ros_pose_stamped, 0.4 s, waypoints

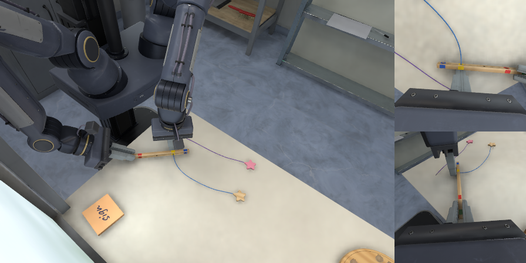R 331 -282 20, 57 59 -58, 72 -70 0, 9. L 407 -178 15, 0 0 -100, -70 -72 0, 0. Camera 681 -490 660, -31 51 -80, 80 60 7
right_pose: {position: {x: 0.3310, y: -0.2816, z: 0.0199}, orientation: {x: -0.819, y: -0.344, z: -0.423, w: 0.180}}
right_gripper: {position: 0.0090}
left_pose: {position: {x: 0.4075, y: -0.1783, z: 0.0151}, orientation: {x: 0.927, y: -0.375, z: -0.001, w: 0.001}}
left_gripper: {position: 0.0000}

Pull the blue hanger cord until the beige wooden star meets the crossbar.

right_pose: {position: {x: 0.3462, y: -0.2794, z: 0.0201}, orientation: {x: -0.819, y: -0.343, z: -0.422, w: 0.180}}
right_gripper: {position: 0.0000}
left_pose: {position: {x: 0.3802, y: -0.1591, z: 0.0175}, orientation: {x: 0.965, y: -0.261, z: -0.002, w: 0.000}}
